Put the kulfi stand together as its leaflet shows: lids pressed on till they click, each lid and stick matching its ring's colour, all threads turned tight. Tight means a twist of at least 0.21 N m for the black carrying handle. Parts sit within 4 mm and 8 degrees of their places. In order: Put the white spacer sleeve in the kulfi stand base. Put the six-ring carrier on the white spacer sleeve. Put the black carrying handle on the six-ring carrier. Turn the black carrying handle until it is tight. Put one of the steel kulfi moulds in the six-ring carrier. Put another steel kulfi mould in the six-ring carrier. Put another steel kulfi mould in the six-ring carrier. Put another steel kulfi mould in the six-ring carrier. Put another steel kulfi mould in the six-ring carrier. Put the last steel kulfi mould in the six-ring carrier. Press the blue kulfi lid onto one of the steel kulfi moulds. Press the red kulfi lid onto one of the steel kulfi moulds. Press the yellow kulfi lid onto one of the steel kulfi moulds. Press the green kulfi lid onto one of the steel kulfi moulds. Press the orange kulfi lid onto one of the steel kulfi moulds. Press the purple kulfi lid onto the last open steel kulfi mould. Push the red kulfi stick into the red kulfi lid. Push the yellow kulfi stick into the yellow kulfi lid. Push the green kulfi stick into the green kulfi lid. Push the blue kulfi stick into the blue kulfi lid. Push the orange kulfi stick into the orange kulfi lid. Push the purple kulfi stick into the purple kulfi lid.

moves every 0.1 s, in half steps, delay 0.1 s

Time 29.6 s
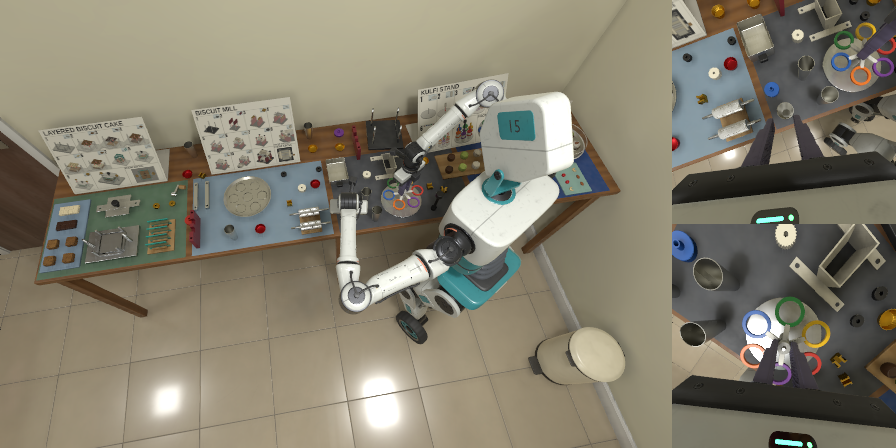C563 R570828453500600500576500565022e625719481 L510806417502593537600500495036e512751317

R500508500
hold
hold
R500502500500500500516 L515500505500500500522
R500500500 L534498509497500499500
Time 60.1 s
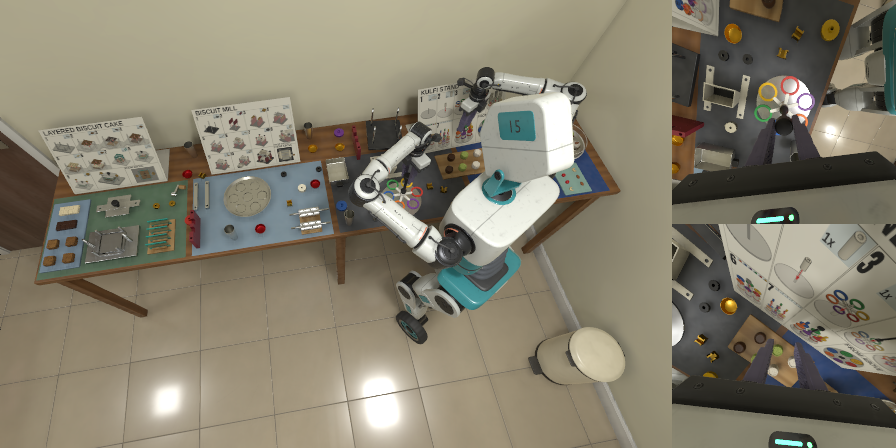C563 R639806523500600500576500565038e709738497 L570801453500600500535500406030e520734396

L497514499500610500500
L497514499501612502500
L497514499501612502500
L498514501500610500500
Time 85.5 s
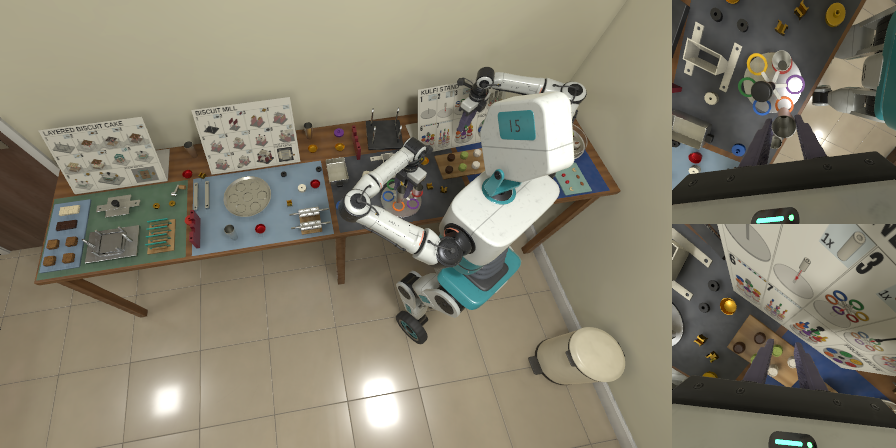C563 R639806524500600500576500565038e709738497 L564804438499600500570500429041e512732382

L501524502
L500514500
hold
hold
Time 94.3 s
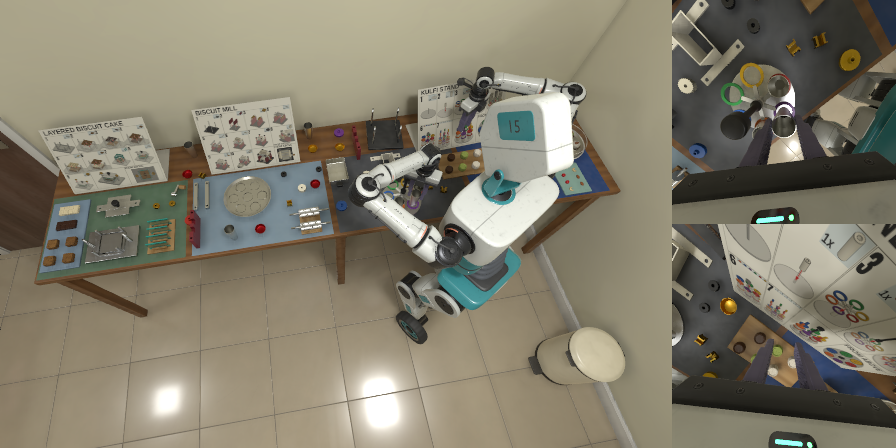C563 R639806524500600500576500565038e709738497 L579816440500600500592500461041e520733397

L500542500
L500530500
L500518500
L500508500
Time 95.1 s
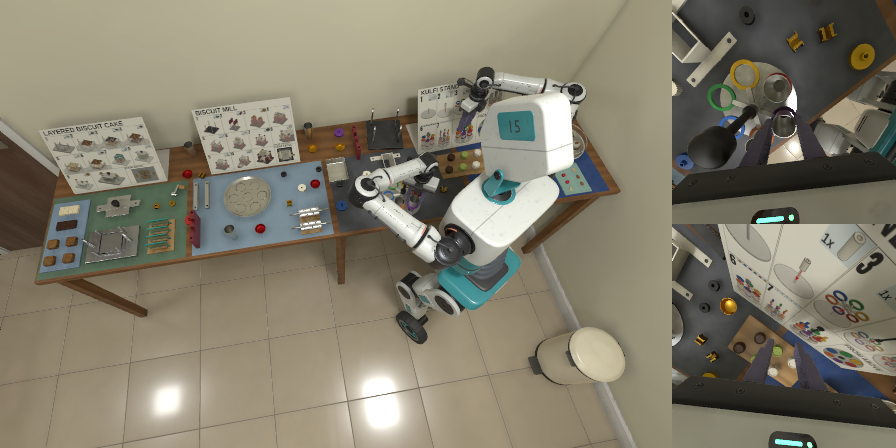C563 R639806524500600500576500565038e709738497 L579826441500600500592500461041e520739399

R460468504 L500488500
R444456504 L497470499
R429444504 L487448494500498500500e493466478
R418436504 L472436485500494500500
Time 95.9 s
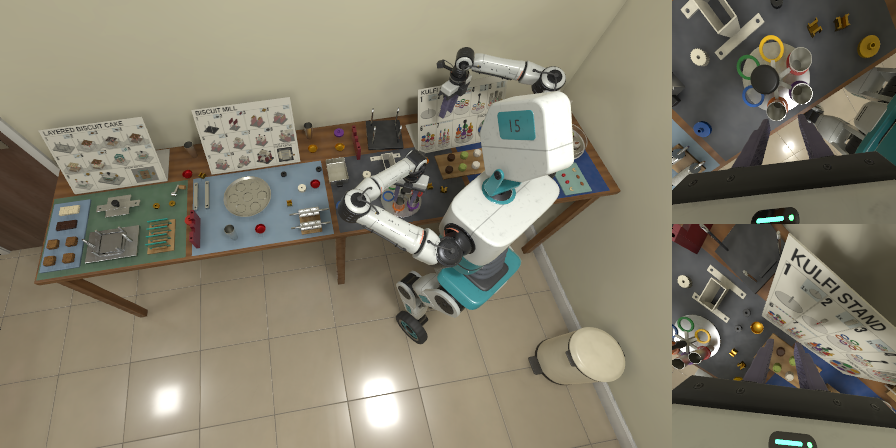C563 R613785526500600500576500565038e683724501 L560813430500600501596500473053e509733375

R487490501 L393492442498478501500e474512382
L390492441498478501500e485510382
L389492442498480501500
L389492442498480501500
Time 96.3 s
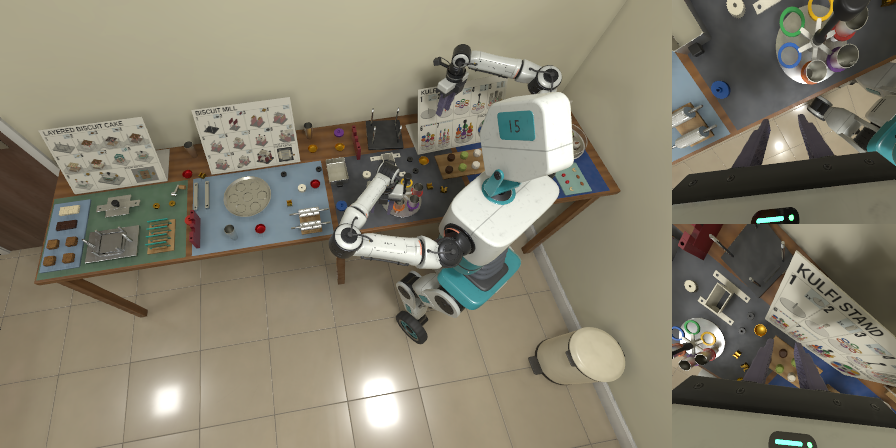C563 R611784526500600500576500565038e681724501 L539811419501600501599500487053e505736355

L390492441498478501500
L389492442499478503500
L389492442499480503500
L388492440498480501500
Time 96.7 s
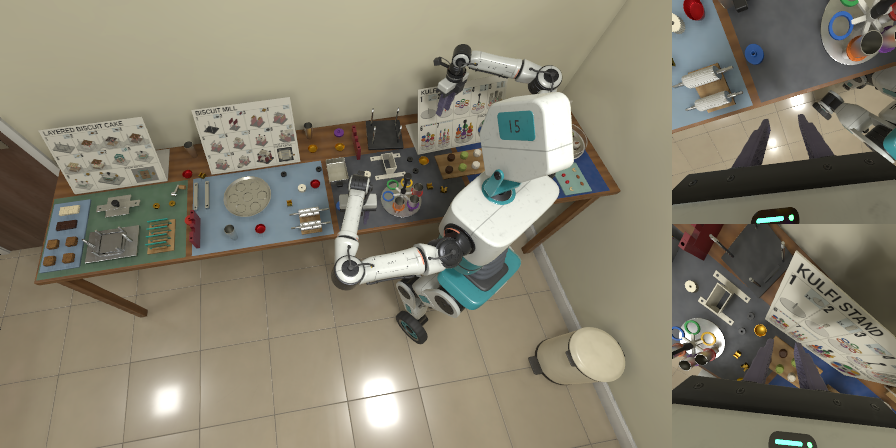C563 R611784526500600500576500565038e682724501 L512809405501600501600499505053e507744329

L386492442498478501500
L391492443497480502500e512508467
L403492450498482504500e510502478
L417494457499484503500e506502487
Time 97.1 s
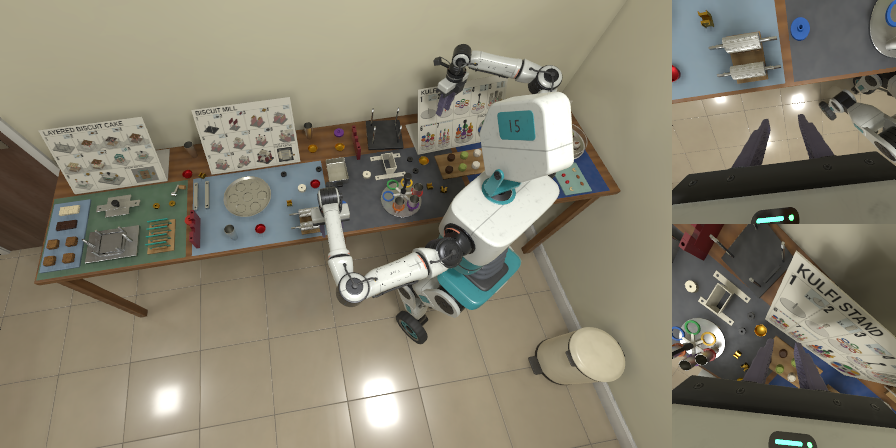C563 R611784526500600500576500565038e682724501 L491807394501600500598499519053e510746322

L439496470498488501500
L461496482498492501500
L481498493
L494500499499500503500
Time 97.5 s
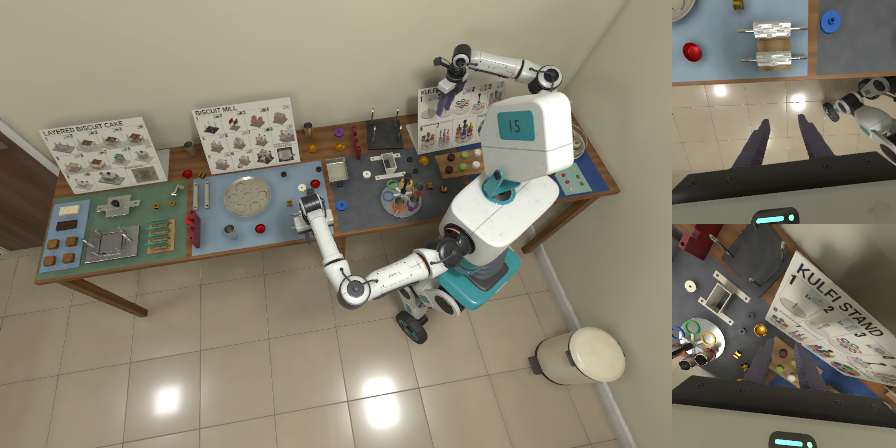C563 R611784526500600500576500565038e682724501 L479806388501600500596499527053e511747320

hold
L500500500
B499500500
B491500500
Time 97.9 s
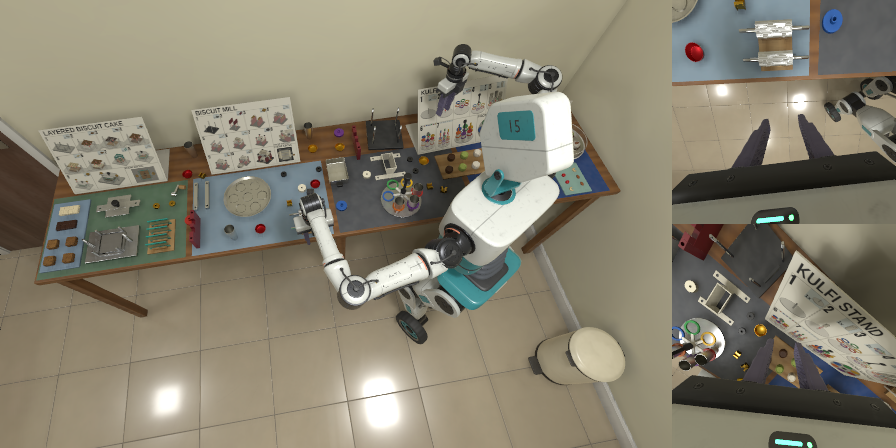C563 R611784526500600500576500565038e682724501 L479807388500600500596500526053e511747320

B476500500
B461500500
B451500500
B448500501
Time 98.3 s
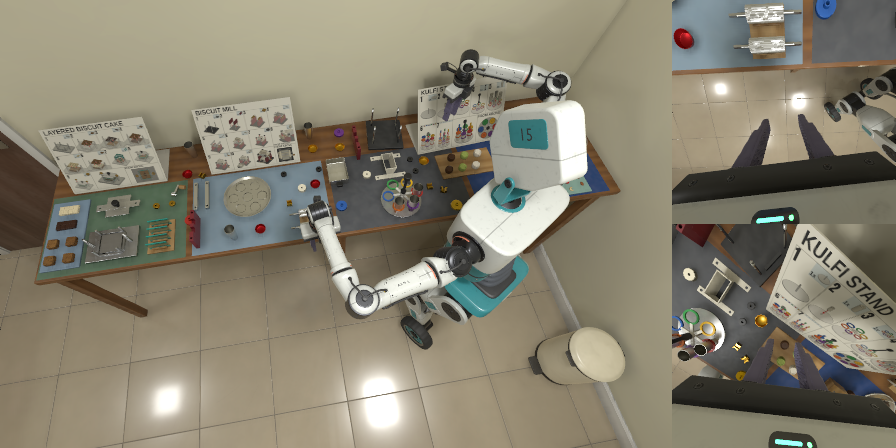C563 R621784514500600500576500565038e691724490 L489807376500600500596500526053e520747308

B452500501
B462500500
B476500500
hold
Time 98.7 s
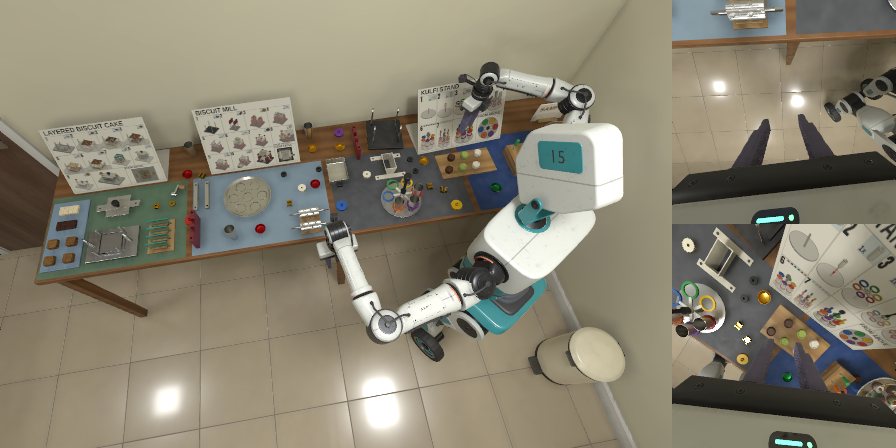C563 R632784501500600500576500565038e701724478 L500806363500600500596500526053e530747297

B501500506
B502500514
B501500523
L501498494 B500500531
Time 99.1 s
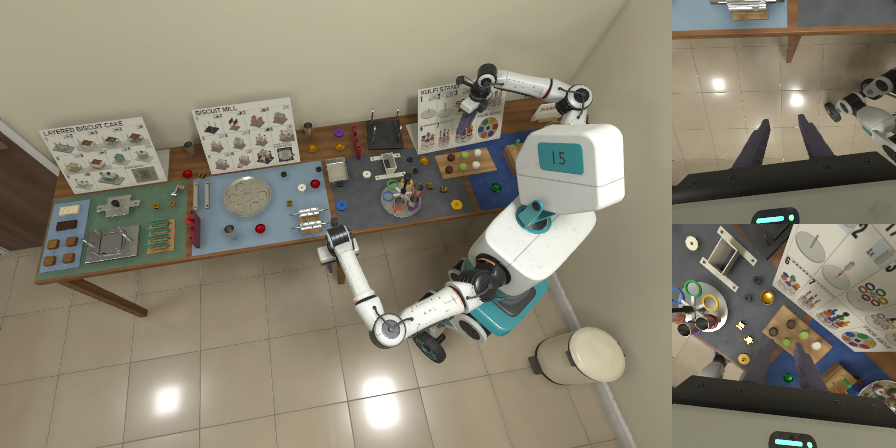C563 R627784501500600500574500568038e700724478 L500807359500600500596500529053e533747293

B499500538
R497500499 B499500546
B500500553
B500500559
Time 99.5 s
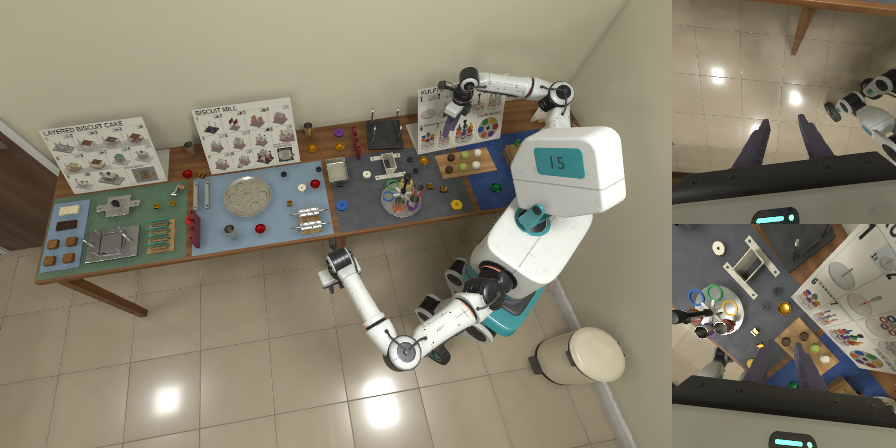C563 R610784496500600500564500576038e686724482 L501806338500600500591500541053e541747279

R498500501 L499502498 B500500564
B500500569
R499500498 B500500574
B500500577
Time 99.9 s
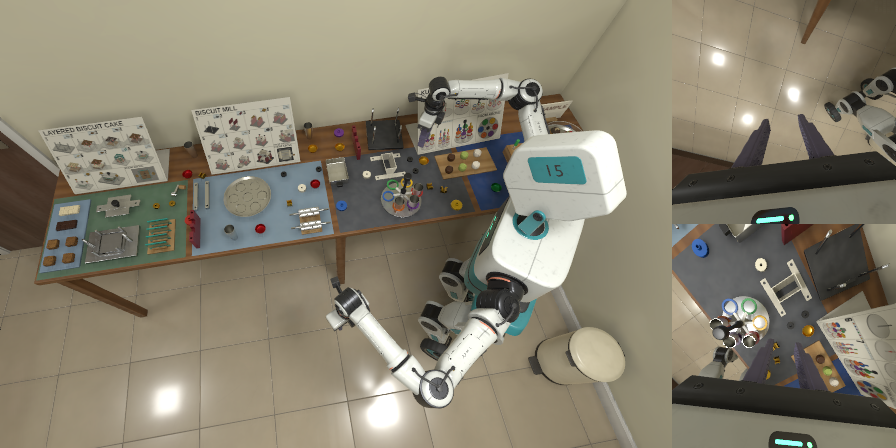C563 R582784483500600500548500588038e660724485 L508807307500600500581500559053e559747258

B500500579
B500500580
B500500581
L502500499 B500500580
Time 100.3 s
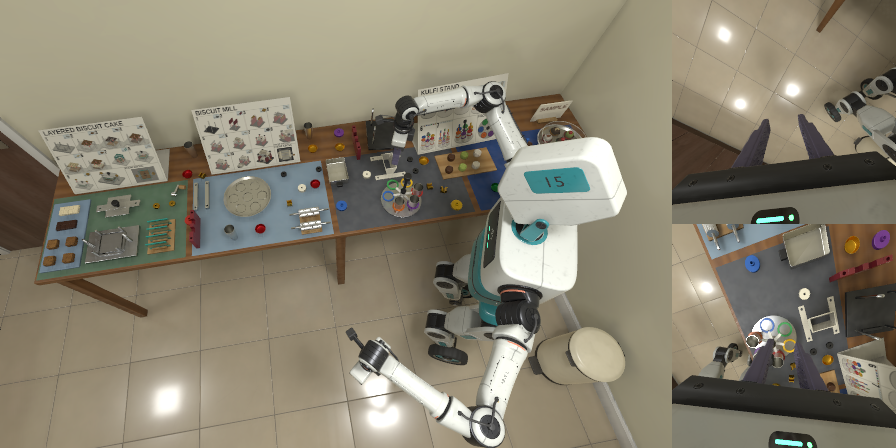C563 R554784462500600500525500597038e629724483 L525807273500600500564500577053e586747237

B500500579
B500500577
B500500574
B500500569
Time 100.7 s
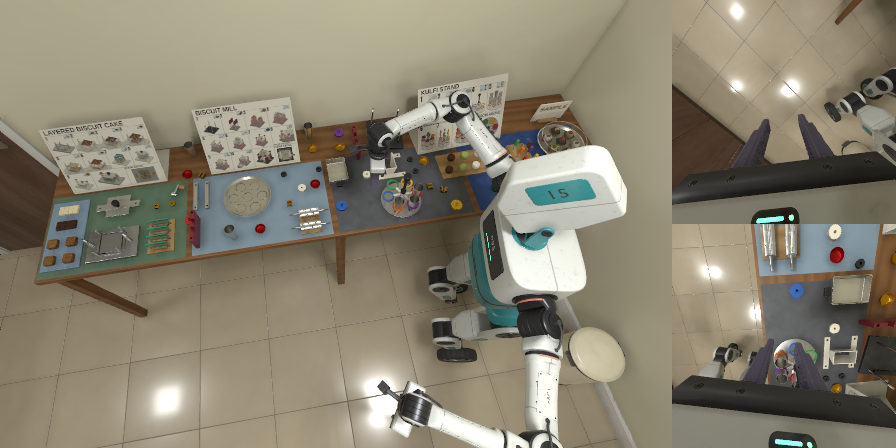C563 R529784431500600500498500600038e593724469 L552807241500600500541500591053e625747222

B500500564
L498498501 B500500559
B500500553
R501500502 L498500501 B500500545
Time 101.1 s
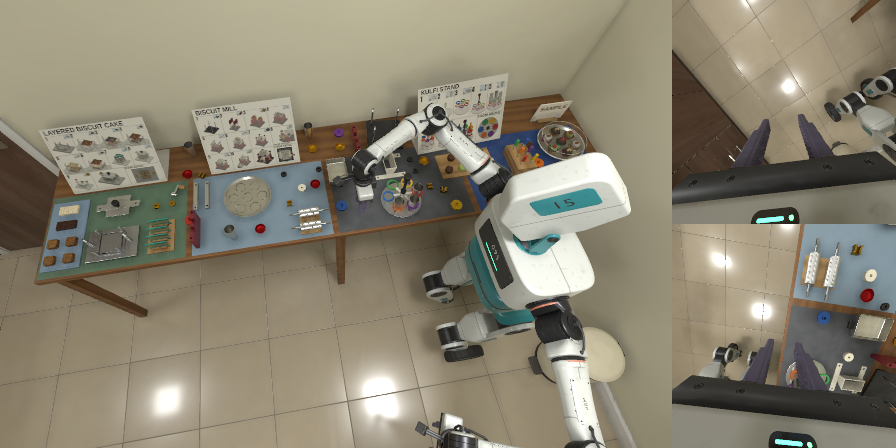C563 R518784406500600500480500598038e574724456 L575806224500600500524500597053e650747219

B500500538
R499500503 B500500530
B500500522
L498500501 B500500514
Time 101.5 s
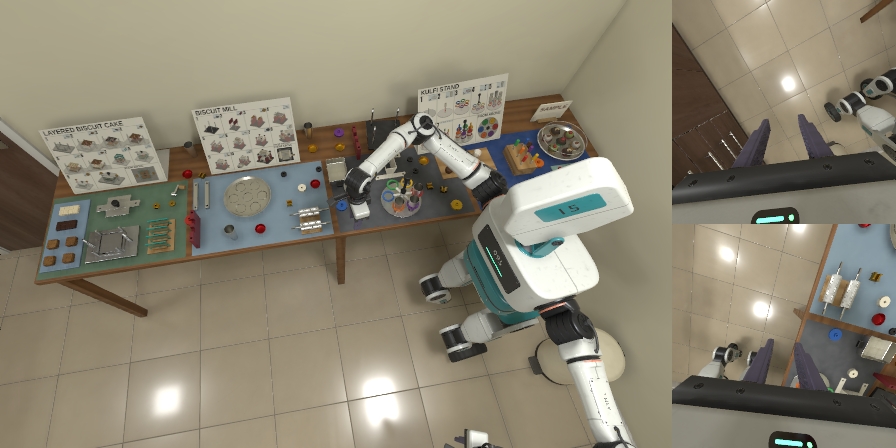C563 R514784394500600500471500596038e566724449 L588807217500600500515500599053e661747219

R499500503
L498500501 B503500500
B507500497
B513500496
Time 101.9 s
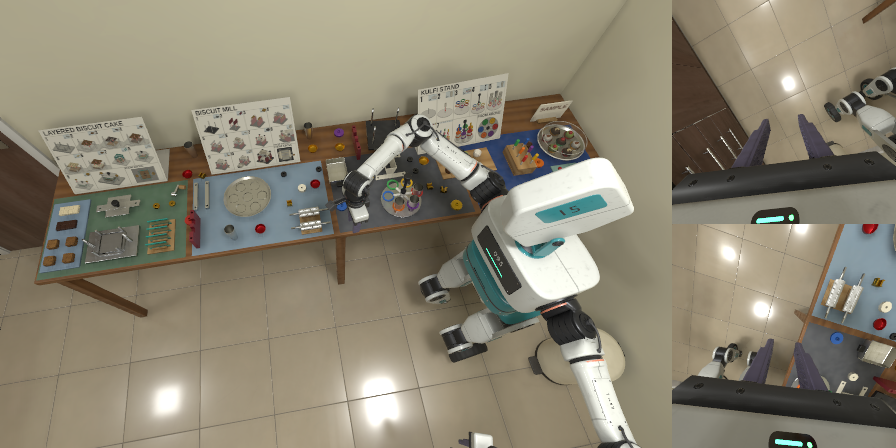C563 R513784392500600500470500595038e563724447 L588806216500600500514500599053e663747219

B518500495
B524500494
B529500493
B533500492
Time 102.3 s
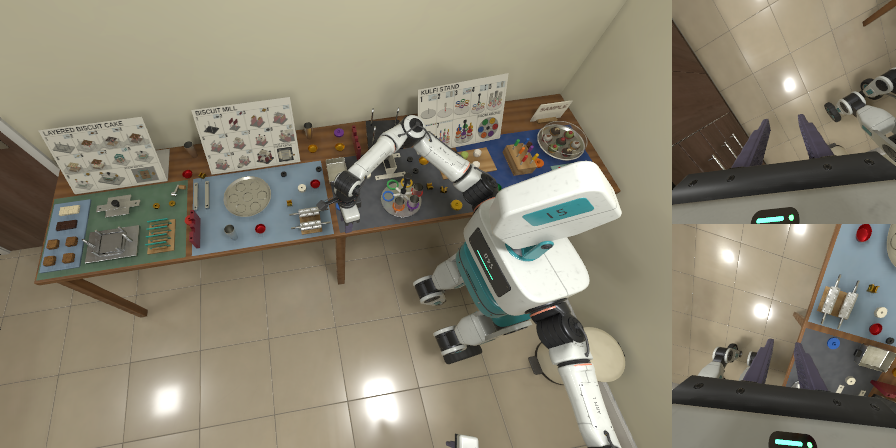C563 R505784392500600500471500596038e558724446 L578806215500600500515500599053e655747217

B537500490
B542500488
B547499487
B551499487
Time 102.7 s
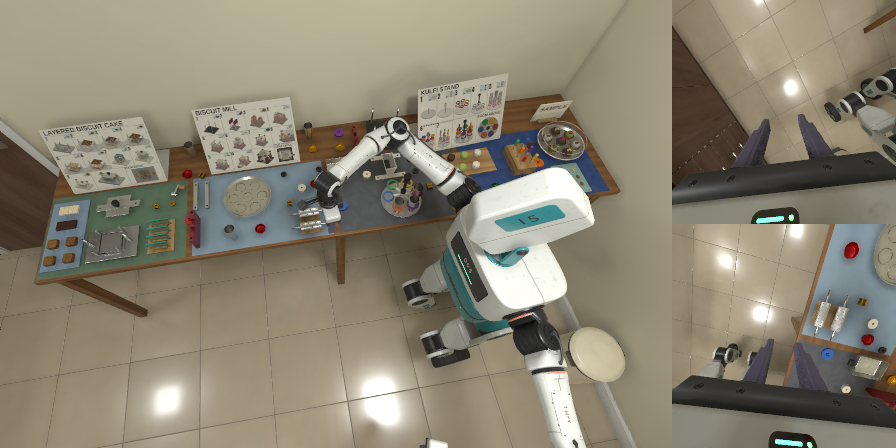C563 R490784392500600500474500597038e545724444 L557806212500600500519500598053e635747212

B554499486
B557499484
B561499483
B564499483
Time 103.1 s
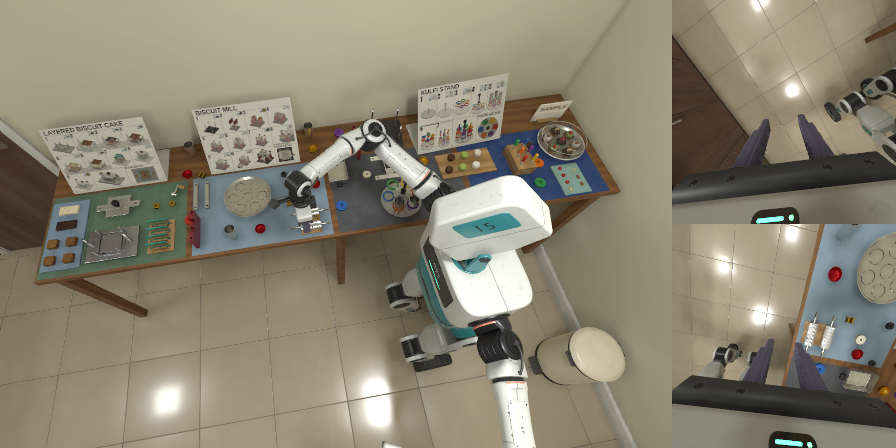C563 R468784393500600500479500598038e526724443 L526806210500600500523500597053e605747207

B566499482
B568499482
B570499481
B571499481
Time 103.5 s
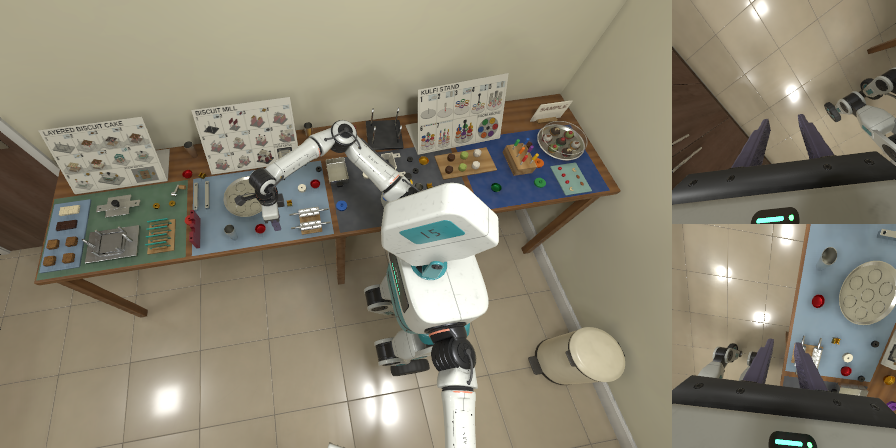C563 R438784395500600500485500599038e496724442 L485806210500600500529500596053e559747201

L498500501 B572499480
R501500502 B573499480
B573498480
B573498481
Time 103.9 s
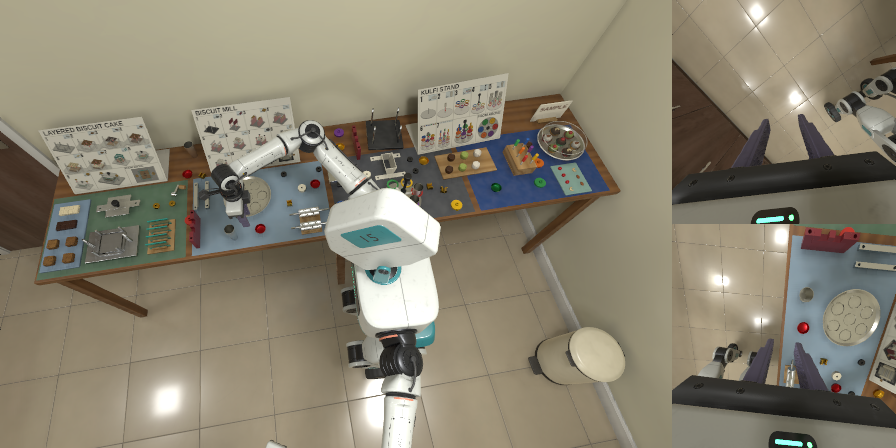C563 R410784400500600500491500600038e471724443 L445807212500600500535500594053e518747198

B572499481
B571499481
B570499481
B568499481
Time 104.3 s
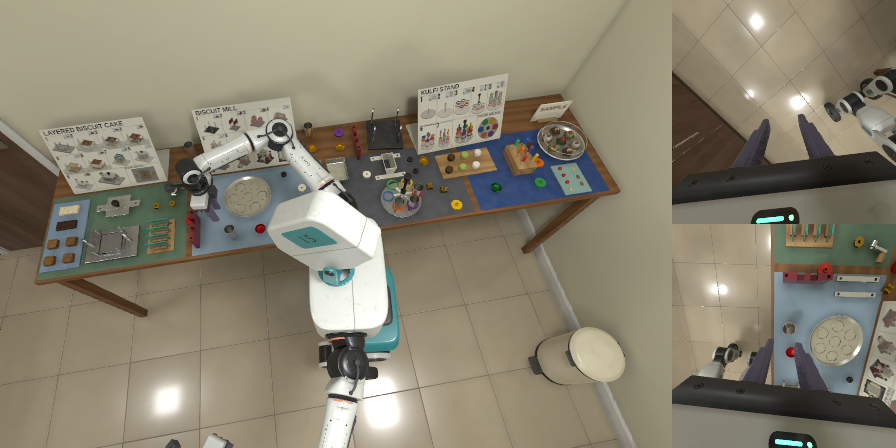C563 R382784406500600500497500600038e446724445 L406807216500600500540500591053e478747198

B566499482
R501500497 L502500499 B564499483
B561499483
R500500500 B558499484
